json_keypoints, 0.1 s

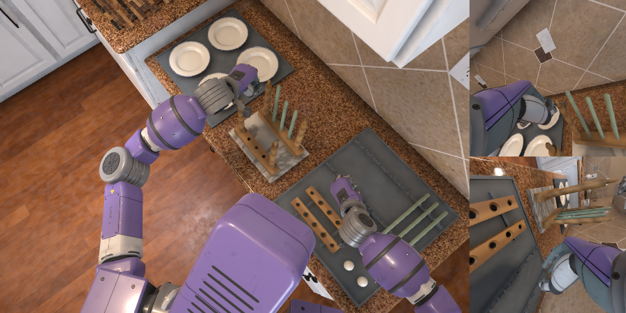R 491 -309 125, 47 -53 -71, 66 74 -12, 22, tips 15 28 125, 23 66 126, 6 65 125, -10 40 66. L 672 45 299, 18 -15 -97, -96 21 -21, 0, tips 35 -65 102, 20 -42 63, 6 -40 65, -10 -38 59. Base. Camera 192 -50 1118, 31 12 -94, 22 -98 -5
{"right": {"points": [435.3, -245.9, 210.3, 477.4, -325.1, 127.8, 505.0, -293.8, 122.6], "thumb": [15.3, 28.4, 124.5], "index": [23.4, 65.7, 125.9], "middle": [6.1, 65.0, 125.5], "ring": [-9.9, 40.4, 65.7]}, "left": {"points": [650.4, 63.5, 415.5, 662.3, 47.2, 296.8, 681.4, 43.0, 301.0], "thumb": [34.5, -65.0, 101.9], "index": [20.3, -42.1, 63.5], "middle": [5.8, -39.8, 64.5], "ring": [-10.0, -37.9, 58.6]}, "base": [0.0, 0.0, 0.000]}

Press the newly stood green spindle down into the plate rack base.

{"right": {"points": [442.0, -302.7, 212.4, 468.8, -374.5, 117.7, 496.3, -343.4, 111.2], "thumb": [15.4, 28.4, 124.5], "middle": [6.0, 64.4, 125.4], "ring": [-9.9, 40.6, 65.8]}, "left": {"points": [659.1, 31.5, 417.1, 671.5, 21.1, 297.8, 690.7, 17.2, 301.8], "thumb": [34.2, -65.8, 101.3], "index": [20.7, -41.3, 64.2], "middle": [5.4, -39.8, 64.7], "ring": [-9.9, -37.4, 59.2]}}
